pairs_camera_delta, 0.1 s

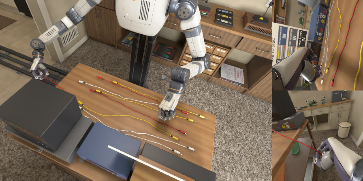R -591 -78 999, 51 79 35, -57 61 -55, 0, tips 17 42 107, 19 51 108, 7 45 63, -10 43 56, -22 42 51. L 161 138 765, 24 86 45, 78 -45 44, 5, tips 18 -33 106, 18 -62 108, 6 -43 74, -10 -40 66, -21 -39 59. Camera 1572, 10 -60 -79

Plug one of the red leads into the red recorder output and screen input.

R: position x=-5 y=-29 z=-26 rotation rx=-0.4 ry=-0.2 rz=-1.8 thumb thumb_x=+4 thumb_y=+17 thumb_z=-12 index index_x=+4 index_y=-16 index_z=-13 middle middle_x=+0 middle_y=-1 middle_z=+0 ring ring_x=+0 ring_y=+0 ring_z=+0 little little_x=+1 little_y=-1 little_z=+1 | L: position x=+0 y=+0 z=+0 grip=+1 thumb thumb_x=+0 thumb_y=+0 thumb_z=+1 index index_x=+0 index_y=+0 index_z=-1 middle middle_x=+0 middle_y=+0 middle_z=+0 ring ring_x=+0 ring_y=+0 ring_z=+0 little little_x=+0 little_y=+0 little_z=+0
